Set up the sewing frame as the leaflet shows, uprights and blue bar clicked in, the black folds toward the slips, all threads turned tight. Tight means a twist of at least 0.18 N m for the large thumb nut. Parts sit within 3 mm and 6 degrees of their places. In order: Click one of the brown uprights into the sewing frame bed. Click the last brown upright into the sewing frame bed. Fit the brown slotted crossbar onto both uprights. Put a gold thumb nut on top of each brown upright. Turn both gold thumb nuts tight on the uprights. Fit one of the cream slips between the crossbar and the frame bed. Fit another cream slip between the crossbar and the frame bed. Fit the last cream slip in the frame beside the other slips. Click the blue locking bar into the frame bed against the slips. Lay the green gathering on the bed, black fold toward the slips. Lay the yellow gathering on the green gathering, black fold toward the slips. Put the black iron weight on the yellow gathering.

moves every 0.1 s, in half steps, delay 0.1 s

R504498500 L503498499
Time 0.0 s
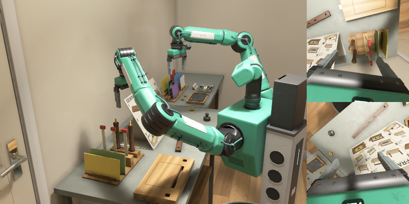C520 R526611672500600501433501426110e618574681 L466620580500600499433499426110e499608504

R504496500 L504496500
R503490499e496492500 L504488502e499490502
R502480501e496482500 L504478502e499480502
R504472502e496474500 L503470499e499472502
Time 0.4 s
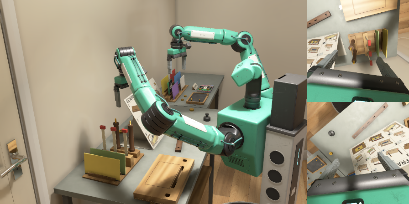C520 R526609672501600501433501426110e618573681 L466619580500600500433500426110e499607505

R504466500e497468501 L503464499e499466502
R503456499e496462500 L504456500e498460504
R504448500e494460499 L504450500e500456504
R504448500e494462499 L502448501e499454506
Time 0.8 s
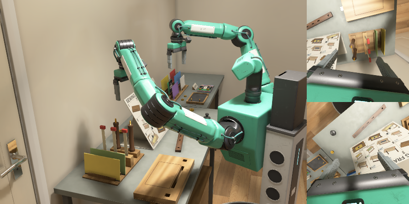C520 R526599672501600501433501426110e618563681 L466609580500600500433500426110e499597505

R502454501e496462500 L502452501e498458504
R502460501e495460502 L504458500e497460501
R503458499e496460500 L503458499e499458502
R503458499e496460500 L503456499e499458502
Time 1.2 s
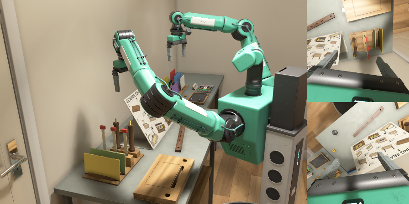C520 R526591672501600501433501426110e618557681 L466601580500600500433500426110e499590505

R504456500e496460500 L504456500e499458502
R504456500e496460500 L504456500e499458502
R504458500e496460500 L504458502e499460502
R503458499e496462500 L504456500e498460504
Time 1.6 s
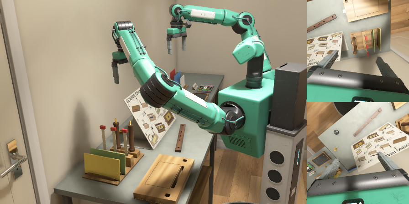C520 R526582672501600501433501426110e618547681 L466591580500600500433500426110e500581505

R504458502e495462502 L503458499e499460502
R504460502e495462502 L503460499e497460501
R504458500e496460500 L504456502e499458502
R503460499e496460500 L504458500e499460502
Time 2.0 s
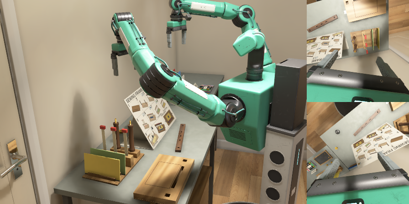C520 R526573672501600501433501426110e618539681 L466583580500600500433500426110e500572505

R503458499e496460500 L504456500e499458502
R504456500e496460500 L503456499e498458504
R504456500e496462500 L502456501e498460504
R504458500e496462500 L504456500e498460504
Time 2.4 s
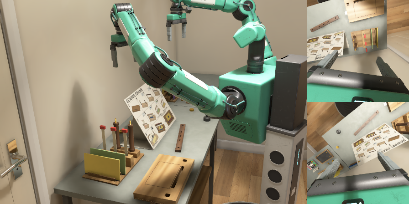C520 R526564672501600501433501426110e618530681 L466573580500600500433500426110e500563505

R504460500e496462500 L504458500e499460502
R504460500e495462502 L504460500e497460501
R504458500e495460502 L504458500e497460501
R502458501e496460500 L504458500e497460501
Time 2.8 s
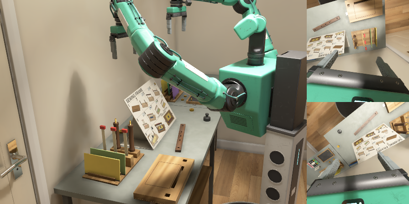C520 R526555672501600501433501426110e618521681 L466565580500600500433500426110e500554505

R502456501e496460500 L502456501e499456502
R504458500e496460500 L502458501e499458502
R504466500e497462501 L504464500e498462499
R504474500e498466504 L504474500e496470498
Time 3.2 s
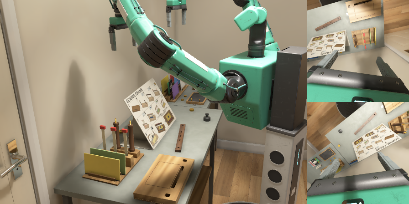C520 R526546672501600501433501426110e618512681 L466556580500600500433500426110e499545505

R504484500e496480503 L504484500e497482501
hold
hold
hold
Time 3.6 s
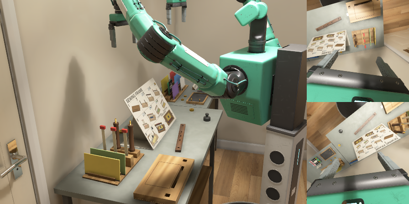C520 R526544672501600501433501426110e618506682 L466554580500600499433500426110e499541504

L504494500
hold
hold
B498505504
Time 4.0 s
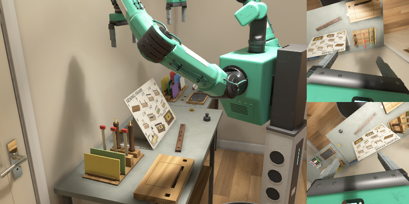C520 R526544672501600501433501426110e618507682 L466553580500600500433500426110e499541504

B494515511
B490526519
B486535526
B483543533
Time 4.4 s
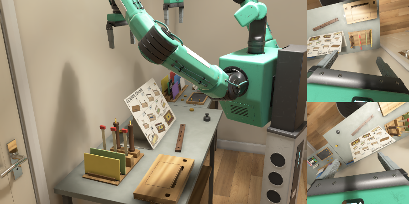C520 R520544662500600500436500423110e613506675 L464553567500600499436499423110e500541494

B479550538
B477556542
B475559544
B475561546
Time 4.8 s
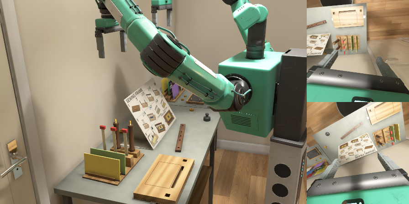C520 R504544625501600501446501416110e596506652 L459553524500600499446500416110e504541460

B475560546
B475559545
B476555542
B479550538
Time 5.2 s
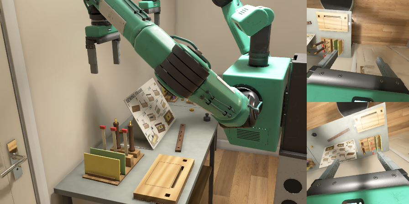C520 R492544581501600501458501409110e579506621 L461553476500600500458500409110e514541418

B483542533
B487534526
B490525519
B494515511
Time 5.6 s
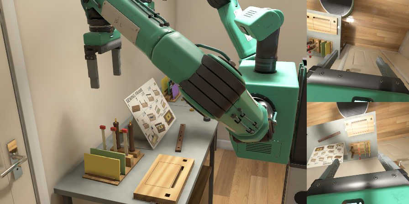C520 R487544552500600501466501406110e569507598 L466553444500600500466500406110e525540389

hold
hold
hold
hold
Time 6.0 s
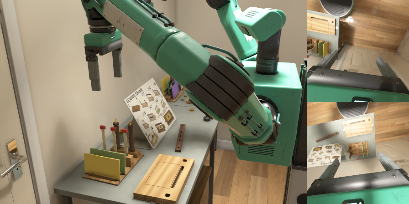C520 R486544550500600501467501406110e568507593 L467553441500600499467499406110e527540384

hold
hold
hold
hold
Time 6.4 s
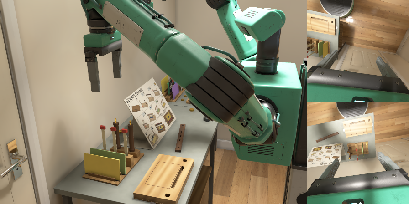C520 R486544548500600501467501406110e568507593 L467553439500600500467500406110e527541383

L499508520500500500477e487506504
R504498502 L493522535500500500460e471514508
L487540561500500500461e447524515
L481556585500500500469e437520526
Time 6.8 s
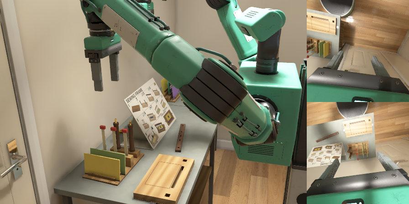C520 R487544548500600501467501406110e568507593 L466557445500600500467500406070e525542384

L477564601
L477564610
L477564614
L477562614e451476569
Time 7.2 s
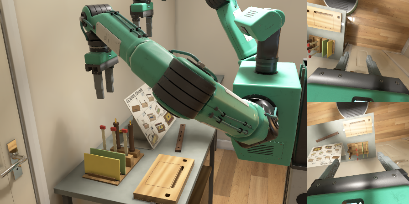C520 R486544548500600501467501406110e568506593 L460571467500600499467499406050e512543392

L479560615e451476578
L481556616e450482584
L482556619e448486592
L483554620e450490598
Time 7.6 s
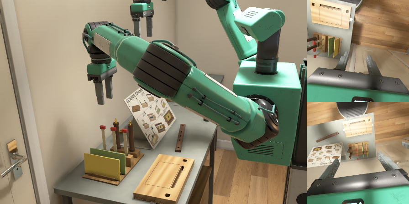C520 R486544548500600501467501406110e568507593 L455585492501600499467499406050e502538409

L487552621501502503500e451496603
L489548622e454502607
L492548624e458506613
L495548623e464510614
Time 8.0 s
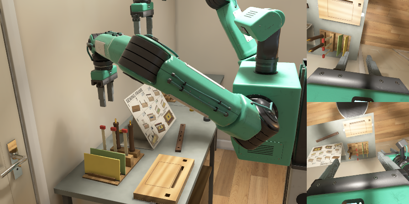C520 R486544548500600501467501406110e568507592 L452596518500600499466499406050e492537431

L501548624e469516617
L505546626502502501500e474522620
L509544626e482528619
L513546624e488532620
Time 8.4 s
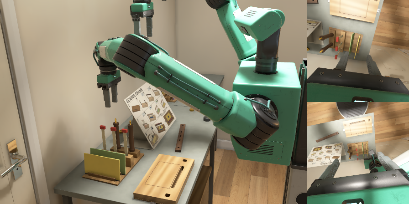C520 R486544548500600501467501406110e568506592 L453608545501600499465500406050e486540456

L519548620501502503500e495536619
L525548618e502540618
L530554617501502503500e509546615
L534560612502502501500e511552609
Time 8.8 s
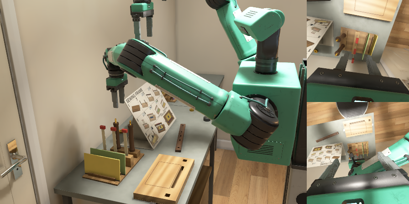C520 R487544549500600501467501406110e568506592 L457619572500600499464499407050e485547481

L534568596502504501500e513554597
L532574577
L523570548501502503500
L515564523
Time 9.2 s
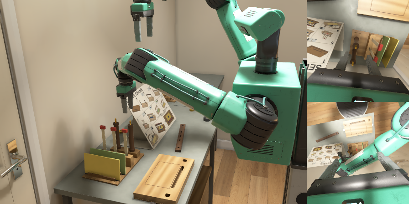C520 R487544549500600501467501406110e568506592 L465635591501600499462500407050e488558501

L507546508
L503528499
hold
L501502498
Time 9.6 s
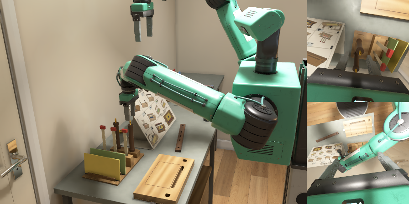C520 R487544549500600501467501406110e568506592 L466644593500600500462500407050e487565505

L501498498
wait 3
L502496496
L503494495
hold
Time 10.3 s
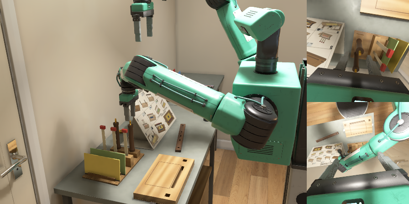C520 R487544549500600501467501406110e568506592 L466644593500600500462500408050e487564505

hold
hold
L500518496500502500500e500510504
L497542492e496520503
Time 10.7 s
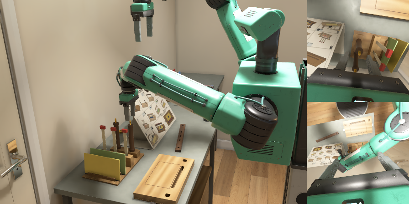C520 R487544549500600501467501406110e568506592 L466644592500600500462500408050e487564505

L497568492e490540506
L498584495500500500488e490552511
L503584499e487566504
L503568499e487562503
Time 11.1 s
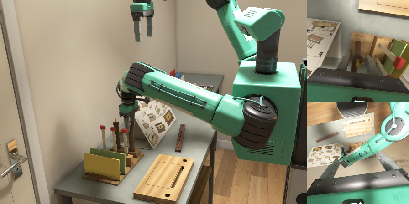C520 R487544549500600501467501406110e568506592 L465662592500600500461500408038e485574506

L504538497e494538504
L503510499
L503500499
hold
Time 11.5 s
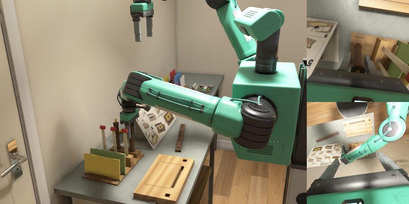C520 R487544549500600501467501406110e568506592 L465667592500600500461500408038e484579506

L501498498500500500462
R501500498
hold
hold
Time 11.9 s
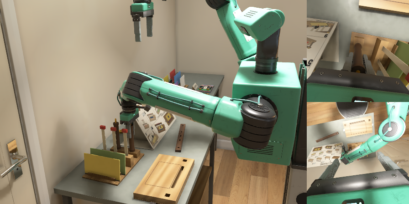C520 R487544549500600501467501406110e568506593 L465667592500600500461500408027e484579506

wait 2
L504488497
L504476497
L501460498
L501448498
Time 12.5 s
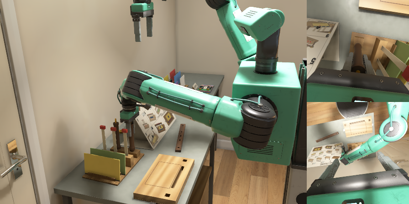C520 R487544549500600501467501406110e568506592 L465664591500600500461500408027e484577506

L501440498
L506440496e505468494
L522428493e508452488
R503500499500500500477 L541416485500498500500e507442477
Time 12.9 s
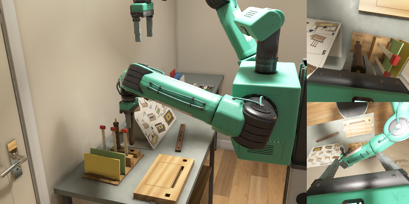C520 R486544549500600501467501406110e568506593 L467649591500600500461500408027e485567503

R497512505500504500500e484512514 L571418476500496500500e508434468
R488528514500510500460e474520529 L596430466e510430463
R473552531500518500478 L610450460500498500500e514436464
R461574545500528500483 L618472459499496497500e516446470
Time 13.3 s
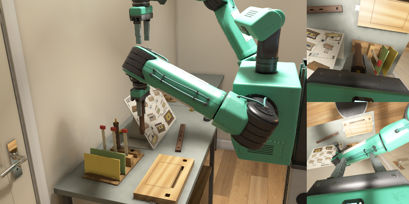C520 R484548551500600501462501407065e566508596 L482636585499600500463500407027e486555497

R456588551500536500500e464534540 L621492457e517456480
R456592551500540500500e458538546 L622510455499498497500e516464490
R457592552500544500500e459540540 L619532456e515476501
R458588551500544500500e459544540 L611550458500498500500
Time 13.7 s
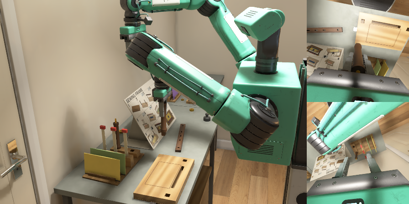C520 R475568563501600501439501421050e559514604 L508636576500600500465500406027e491544492

R460590551500544500500e457552543 L594568465500496500500
R460590551501546503500e459552540 L573578472
R460590551501546503500e460556538 L545576483
R461588550500546500500e460558534 L523564490
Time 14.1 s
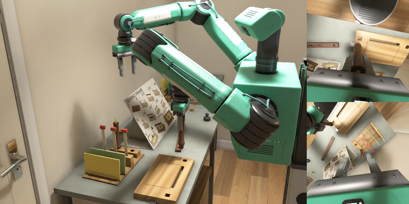C520 R465591576501600500413501450050e550527615 L526653569499600500466500406027e495544500

R462586548500546500500e461560532 L507544495
R463588546500546500500e462562530 L502526496
R465588545499546502500e462566530 L502510496
R465590545502548501500e465568525
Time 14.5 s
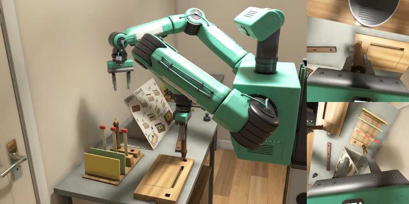C520 R457608586501600500402501479050e544536620 L527660568500600500467500406027e495547503

R465588545502548501500e466570523
R469588543499546502500e468568519 L501498498
R472584537499544502500e472560510
R478578529502542501500e474560507
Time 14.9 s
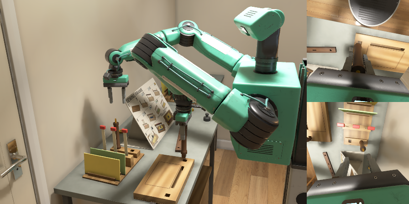C520 R450628596500600499401501515050e537551626 L527660568500600500467500406027e495547503

R486562518502536501500e479556510
R493548510500526500500
R498534504500514500500
R501522498
